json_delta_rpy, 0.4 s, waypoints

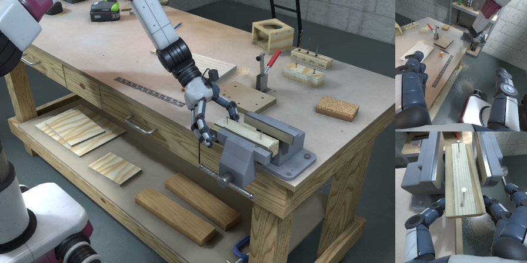R 475 -503 87, -1 -79 -61, -100 0 0, 58, tips 0 -33 144, 23 80 140, 0 42 147, -23 54 147. L 422 103 335, 30 -88 -38, -92 -37 13, 126, tips 0 76 145, 23 -74 147, 0 -74 147, -23 -74 147. Camera -214 -1090 688, 59 59 -56, 70 -71 -1

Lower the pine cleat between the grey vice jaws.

{"right": {"position": {"x": 1.5, "y": -24.1, "z": -1.3}, "rotation": {"roll": -16.8, "pitch": 0.0, "yaw": 0.1}, "grip": 0.34, "thumb": {"thumb_x": 0.0, "thumb_y": 17.0, "thumb_z": -4.9}, "index": {"index_x": 0.0, "index_y": 0.4, "index_z": -0.2}, "middle": {"middle_x": 0.0, "middle_y": -28.0, "middle_z": -5.1}, "ring": {"ring_x": 0.0, "ring_y": -0.2, "ring_z": 0.1}}, "left": {"position": {"x": -0.3, "y": -0.8, "z": 0.2}}}
